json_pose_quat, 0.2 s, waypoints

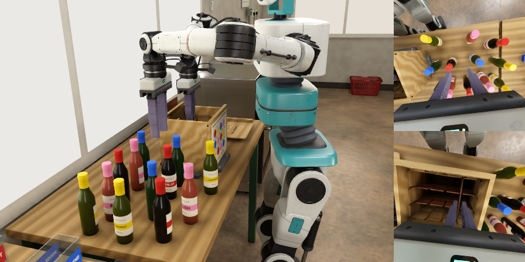R 384 -16 191, 0 0 -100, 26 97 0, 14. L 458 262 252, 0 -1 -100, 26 97 -1, 50. Base. Camera 284 1287 614, 6 -94 -34, -100 -5 -3
{"right": {"position": [0.384, -0.016, 0.191], "rotation": [0.001, -0.131, -0.991, -0.002], "gripper": 0.014}, "left": {"position": [0.458, 0.262, 0.252], "rotation": [0.001, -0.130, -0.992, 0.004], "gripper": 0.050}, "base": [0.000, 0.000, 0.000]}

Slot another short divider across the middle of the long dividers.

{"right": {"position": [0.386, -0.030, 0.230], "rotation": [0.003, -0.131, -0.991, -0.001]}, "left": {"position": [0.458, 0.261, 0.253], "rotation": [0.000, -0.124, -0.992, 0.002]}}
